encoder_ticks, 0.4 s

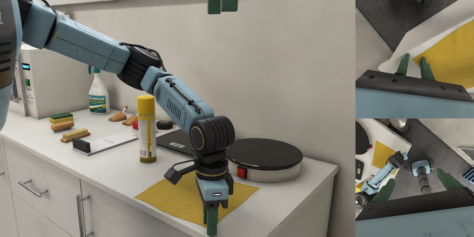R joints 119 4 -92 75 -62 97 -108, 419 37 459, 0 0 -100, 0 -100 0, 110. L joints 63 31 -95 89 65 -74 -114, 428 155 13, 0 5 -100, -5 100 5, 29. Torso joints 443. Camera 325 -475 432, 5 96 -27, 100 -6 -1
3399,2098,998,2903,1341,3152,819,110,2763,2406,966,3066,2782,1211,756,29,443

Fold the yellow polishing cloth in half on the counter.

3399,2096,997,2901,1341,3153,818,110,2763,2406,965,3063,2781,1210,754,25,443
